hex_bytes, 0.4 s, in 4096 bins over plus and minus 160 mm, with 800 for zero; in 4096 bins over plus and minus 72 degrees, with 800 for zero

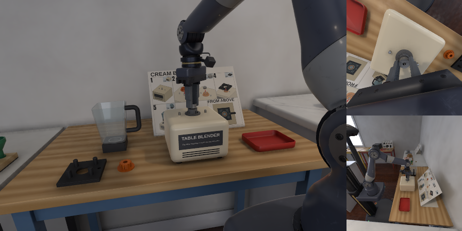R 57 162 654, 0 100 0, -63 0 -78, 27. Camera 335, -2 29 96, 100 5 0

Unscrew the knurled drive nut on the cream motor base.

7FA7FF7F9800805769FFF
